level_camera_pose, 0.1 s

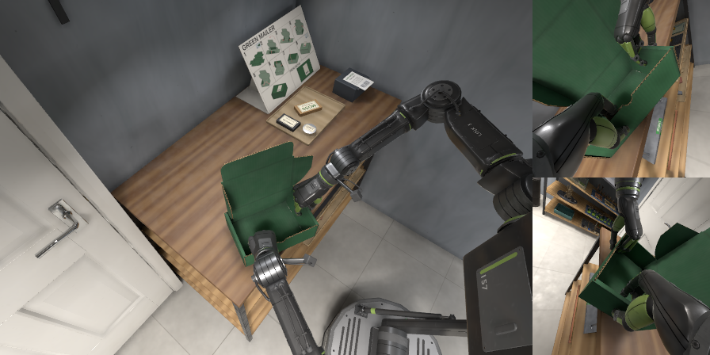R 124 860 471, -7 100 -2, -90 -7 -42, 6, tips 15 32 123, 16 61 124, 6 46 62, -10 43 56, -22 42 51. L 7 870 337, -3 100 6, 13 6 -99, 0, tips 17 -42 123, 21 -54 126, 4 -50 123, -12 -46 120, -28 -51 109. Base. Camera 1770, 0 82 58, 100 0 0
R531715368493600498410493458006t500500500i500500500m500500500r500500500l500500500 L502717334497600506513506401000t500500500i500500500m500500500r500500500l500500500 B500500500

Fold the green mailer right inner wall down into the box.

R532717368495600499409495458000t502519494i502485495m500500501l501500501 L502722334499600504513504401000t504464478i497524488m501507496r500502499l500499500
